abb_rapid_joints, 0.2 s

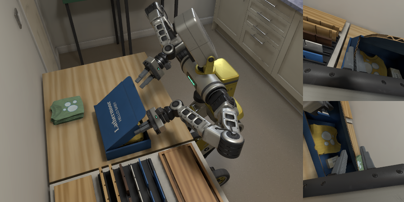R joints 150 26 -104 129 -109 60 19, 393 15 246, 84 36 -40, 45 -5 89, 33. L joints 127 59 -117 141 -146 74 100, 474 202 142, 94 2 -34, 4 -100 7, 3. Torso joints 231. Base. Camera 628 894 1052, -22 -66 -71, -94 33 -2
T_ROB_R: MoveAbsJ [149.7,26.5,-103.8,129.3,-109.4,60.4,19.4], vmax, fine, tool0;
T_ROB_R: g_MoveTo 32.9;
T_ROB_L: MoveAbsJ [127.3,59.2,-117.4,140.7,-146.4,74.1,99.9], vmax, fine, tool0;
T_ROB_L: g_MoveTo 2.7;
Set_torso [230.7];
Set_base [0.0,0.0,0.0];

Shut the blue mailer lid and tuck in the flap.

T_ROB_R: MoveAbsJ [149.5,26.8,-104.0,128.6,-109.0,59.3,15.9], vmax, fine, tool0;
T_ROB_L: MoveAbsJ [127.3,59.1,-117.3,140.6,-146.1,74.0,99.9], vmax, fine, tool0;
T_ROB_L: g_MoveTo 5.1;
Set_base [-0.2,0.0,0.0];
